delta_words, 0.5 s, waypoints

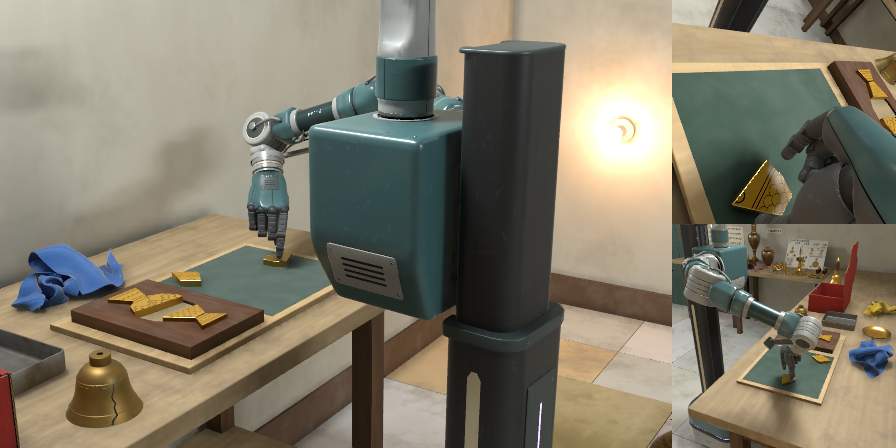R -112 522 1604, 0 100 0, 10 0 -100, 36, tips 15 12 124, 15 82 126, 7 44 74, -10 40 66, -21 39 59. Base. Camera 571, 0 29 96, 100 1 0

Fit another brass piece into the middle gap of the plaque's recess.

R left 3 down 14 near 1 tipaway 0 close 1t500500500i500500500m500500500l499500500
